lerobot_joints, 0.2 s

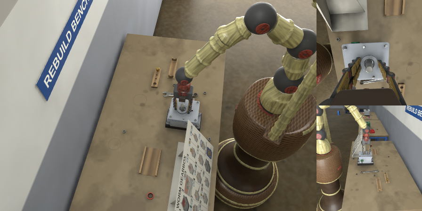R joints -31 6 40 102 0 32 -81, 433 240 150, 0 -1 -100, 92 38 -1, 57. Torso joints 328. Base. Camera 61 962 1465, 32 -43 -85, -84 -54 -4
{"j1.pos": -30.9, "j2.pos": 6.0, "j3.pos": 40.1, "j4.pos": 101.9, "j5.pos": -0.3, "j6.pos": 32.2, "j7.pos": -81.3, "grip.pos": 43, "t1.pos": 328.4, "forward.pos": 0.0, "left.pos": 0.0, "turn_left.pos": 0.0}

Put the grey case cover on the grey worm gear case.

{"j1.pos": -30.9, "j2.pos": 6.4, "j3.pos": 40.4, "j4.pos": 101.8, "j5.pos": -0.3, "j6.pos": 31.7, "j7.pos": -81.2, "grip.pos": 54, "t1.pos": 328.0, "forward.pos": 0.0, "left.pos": 0.1, "turn_left.pos": 0.0}
